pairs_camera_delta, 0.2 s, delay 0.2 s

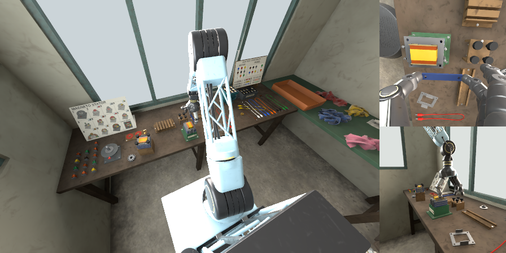R 28 -79 1092, 0 65 76, -37 -71 60, 91, tips 0 -59 176, 30 95 176, 0 55 178, -30 95 176. Camera 925, 0 -65 -76

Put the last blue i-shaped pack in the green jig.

position x=+6 y=+43 z=-25 rotation rx=-0.5 ry=+0.0 rz=+0.0 grip=-15 thumb thumb_x=+0 thumb_y=+11 thumb_z=+0 index index_x=+0 index_y=+0 index_z=+0 middle middle_x=+0 middle_y=-16 middle_z=-1 ring ring_x=+0 ring_y=+0 ring_z=+0
